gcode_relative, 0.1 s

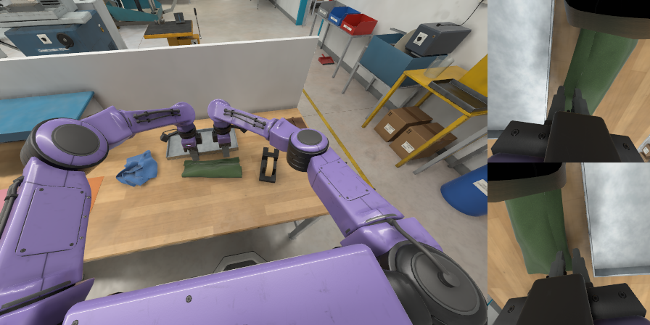R 591 -13 43, -14 0 -99, 99 -1 -14, 16. L 592 124 44, -13 0 -99, -99 1 13, 16. Base. Head -10 55. Camera 121 -12 625, 56 -10 -82, -17 -98 0

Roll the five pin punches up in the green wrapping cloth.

T1 G91 G1 X5.0 Y0.1 Z1.8 A0.1 B-2.1 C0.0 S22.7
T2 G91 G1 X4.9 Y-0.5 Z1.8 A0.4 B-1.6 C0.2 S16.3
